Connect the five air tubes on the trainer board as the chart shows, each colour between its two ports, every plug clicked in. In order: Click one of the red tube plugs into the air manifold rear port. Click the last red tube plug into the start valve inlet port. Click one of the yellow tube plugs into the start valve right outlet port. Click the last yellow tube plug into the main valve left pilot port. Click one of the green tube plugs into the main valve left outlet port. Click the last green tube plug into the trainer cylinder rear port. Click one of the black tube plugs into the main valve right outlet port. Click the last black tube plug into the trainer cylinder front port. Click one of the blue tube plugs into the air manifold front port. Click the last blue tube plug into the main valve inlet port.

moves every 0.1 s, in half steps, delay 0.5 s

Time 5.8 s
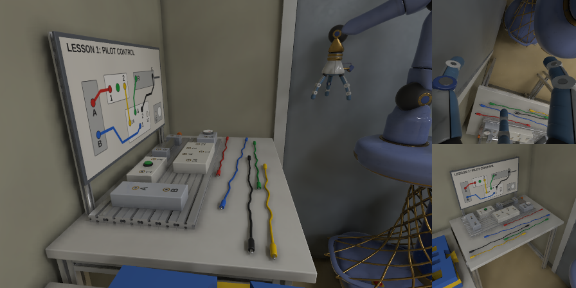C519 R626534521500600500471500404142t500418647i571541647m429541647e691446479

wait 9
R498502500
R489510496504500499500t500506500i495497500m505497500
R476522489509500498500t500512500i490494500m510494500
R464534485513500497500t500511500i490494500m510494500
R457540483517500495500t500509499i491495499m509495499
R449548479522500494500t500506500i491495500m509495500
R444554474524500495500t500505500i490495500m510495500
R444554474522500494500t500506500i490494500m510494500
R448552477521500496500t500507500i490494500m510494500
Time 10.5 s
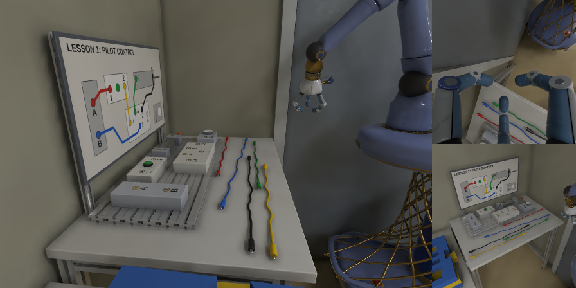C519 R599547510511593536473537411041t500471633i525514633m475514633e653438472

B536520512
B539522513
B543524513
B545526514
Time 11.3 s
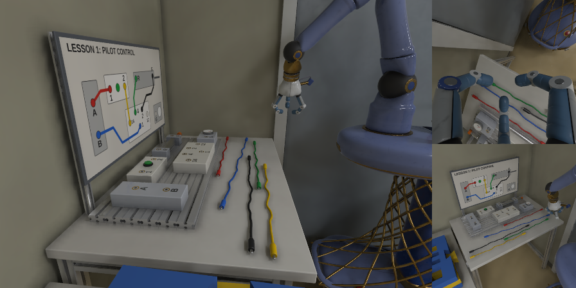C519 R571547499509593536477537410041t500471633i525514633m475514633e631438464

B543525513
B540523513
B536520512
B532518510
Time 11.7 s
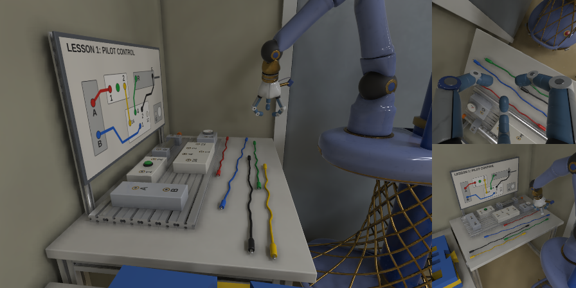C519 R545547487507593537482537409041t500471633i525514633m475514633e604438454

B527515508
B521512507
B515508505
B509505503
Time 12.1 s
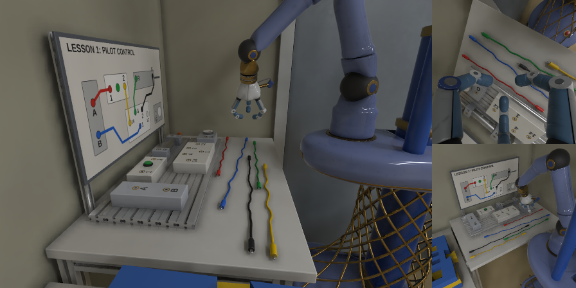C519 R525547476506593537485537408041t500471633i525514633m475514633e585438446

hold
hold
hold
hold
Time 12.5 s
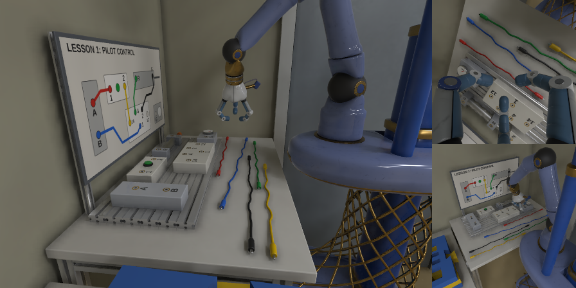C519 R514547470505593537487537408041t500471633i525514633m475514633e575438441

R500506522
R501514547
R501522567
R500524578
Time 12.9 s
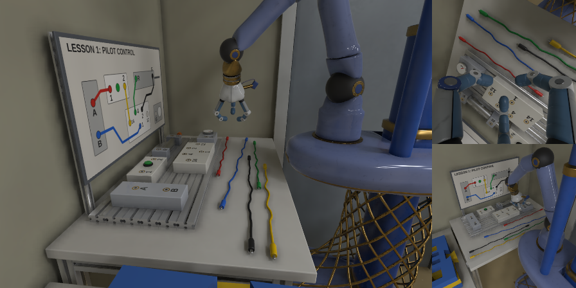C519 R514547469505593537487537408041t500471633i525514633m475514633e574438440

R502526588498500500500
R501530596
R500532600
R502532600
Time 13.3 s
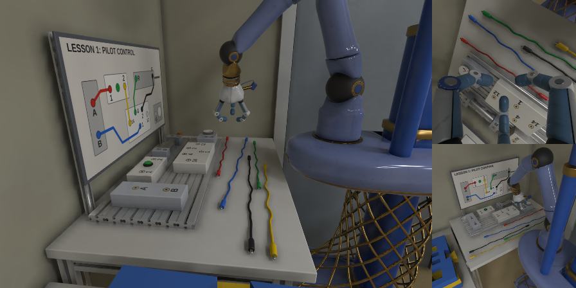C519 R513550478505593537487537408041t500471633i525514633m475514633e571439442

R502530600500500502500
R500530602
R500530602
R500532600500498502500
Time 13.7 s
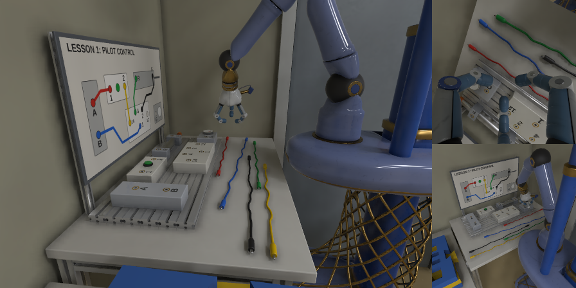C519 R514557498506593535488536407041t500471633i525514633m475514633e563443449

R501532594
R501534586
R500538569
R500542551
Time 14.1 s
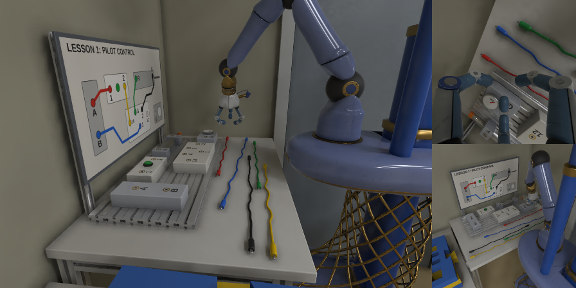C519 R514564520506594535487535407041t500471633i525514633m475514633e555449460

R500544529e477532522
R498540508500500500500e478526510
R498524498e487514503
R500508500e496504501
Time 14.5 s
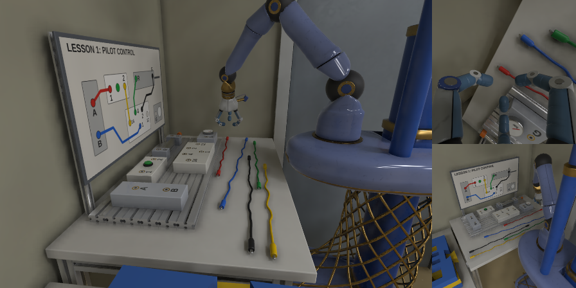C519 R514571538505594534488534407041t500471633i525514633m475514633e551456473

Re500500498
hold
R500500498t500504500i497499500m502499500
R500514498t500506500i495498500m504498500
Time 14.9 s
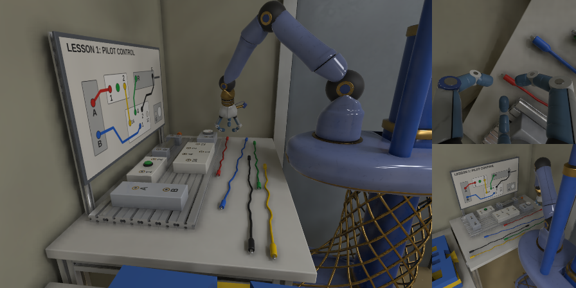C519 R514579542505594534488534407041t500471633i525514633m475514633e547462477

R498528500i495498500
R496534499500502502500t500501499i498498499m502499499
R496534499t500506496i491494494m510494494
R498528500t500499499i499499499m501499499
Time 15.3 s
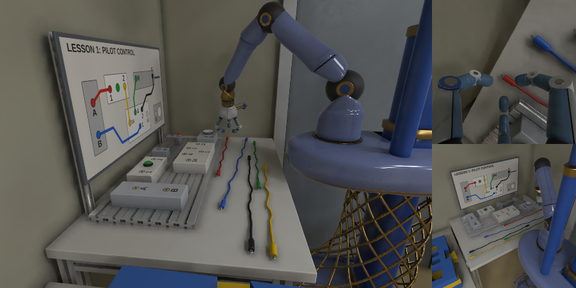C519 R514579542505594534488534407041t500472633i525514633m475514633e547462477

R500522498t500504498i493496497m507496497
R511512498502500500500t500498502i503502503m497502503
R519504496504502499500
R524500495506504499500
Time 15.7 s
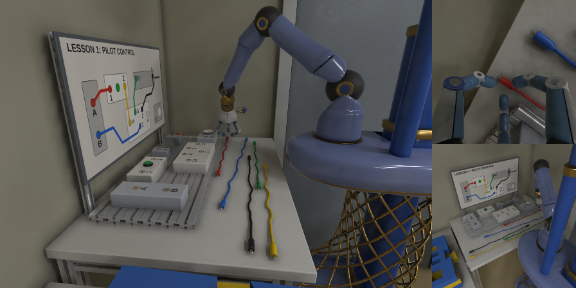C519 R514586541505594534486534407028t500478631i519511631m481511631e543466478

R522500494509506498500
R524502495515510497500
R522502494519512496500
R520502494524514493500
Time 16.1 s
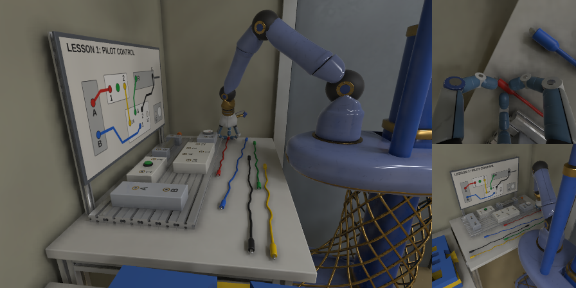C519 R516589541505594535486535408026t500478632i517510631m482510631e542467477

R515500495526516493500
R505502497519510496500
R498504500509504498500
R498504502
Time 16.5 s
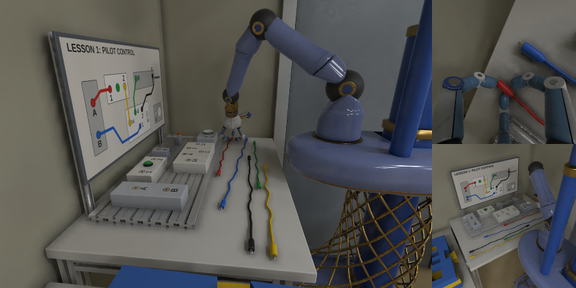C519 R520590540509590543481544412028t500478632i519511632m481511632e537469469

hold
R500504500
Rm499501501
Rt500504500i498500500m501500501
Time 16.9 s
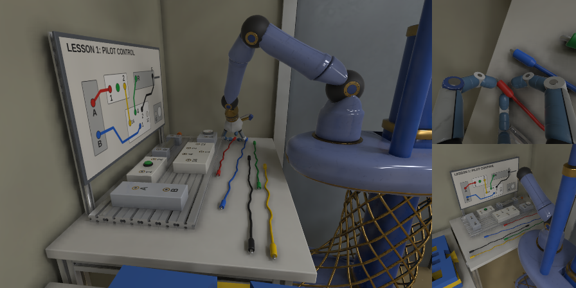C519 R522590540515583553476555420028t500478632i519511632m481511632e531475458

Rt500506501i496499501m504498501
R500506500t500505500
Rt500504500i496498500m504498500
Rt500504500i495499500m505498500
Rt500499500i495499500m505499500
Rt500498500i495498500m500501500
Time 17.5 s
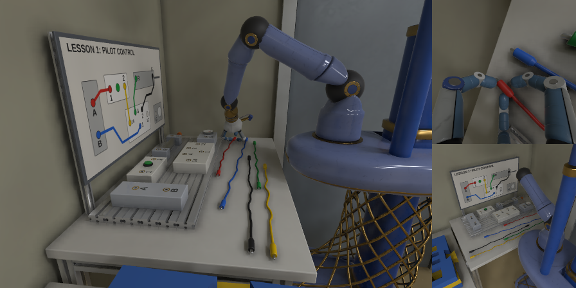C519 R522590540516583554476556420026t500480632i519510632m481510632e530476457

Ri496498500
R502504502t500502499i497500498m504500498
Rt500505498i495498496m507498497
Rt500505497m508497496
